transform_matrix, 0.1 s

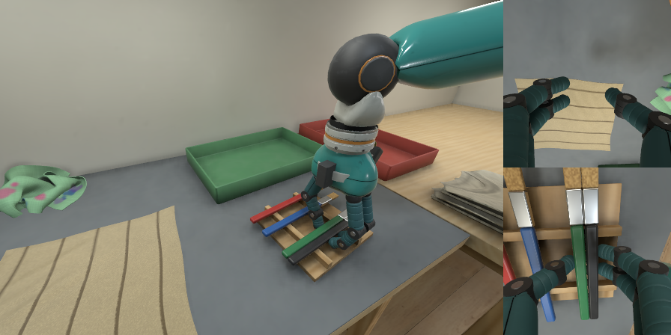R 357 -256 29, -4 -1 -100, -98 -17 4, 22, tips 0 -21 145, 12 18 147, -12 18 147. L 464 277 155, 0 -1 -100, 100 0 0, 39, tips 0 29 145, 12 -27 146, -12 -27 146. Base. Head -25 30. Camera 190 -38 287, 78 -37 -50, -42 -91 0
right matrix: 0.171 -0.985 -0.038 0.357 -0.985 -0.171 -0.007 -0.256 0.000 0.038 -0.999 0.029; gripper: 0.022; thumb: 0.000 -0.021 0.145; index: 0.012 0.018 0.147; middle: -0.012 0.018 0.147
left matrix: 0.003 1.000 0.005 0.464 1.000 -0.003 -0.005 0.277 -0.005 0.005 -1.000 0.155; gripper: 0.039; thumb: 0.000 0.029 0.145; index: 0.012 -0.027 0.146; middle: -0.012 -0.027 0.146
base: 0.000 0.000 0.000
head: -0.436 0.525

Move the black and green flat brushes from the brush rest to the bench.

right matrix: 0.171 -0.985 -0.038 0.357 -0.985 -0.171 -0.007 -0.256 0.000 0.038 -0.999 0.037; gripper: 0.008; thumb: 0.000 -0.012 0.142; index: 0.012 0.010 0.145; middle: -0.012 0.011 0.145
left gripper: 0.040; index: 0.012 -0.028 0.146; middle: -0.012 -0.028 0.146
head: -0.434 0.525
